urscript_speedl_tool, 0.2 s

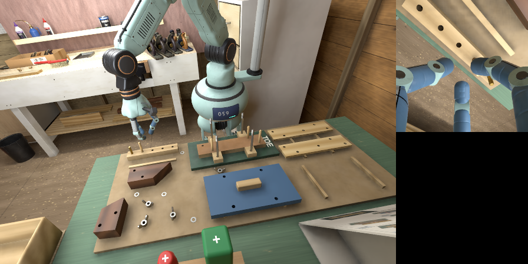R -235 396 539, 0 100 0, -92 0 -39, 22, tips 0 -19 147, 16 10 147, -17 10 146. Base. Camera 522, -7 61 79, 99 11 0

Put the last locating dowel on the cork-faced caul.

speedl(in_tool([-0.052, 0.114, 0.059, 0.00, 0.00, 0.00]), a=5)
rq_move(215)
set_thumb([0.000, 0.000, 0.000])
set_index([0.000, 0.000, 0.000])
set_middle([0.000, 0.000, 0.000])
set_base([0.000, 0.000, 0.00])
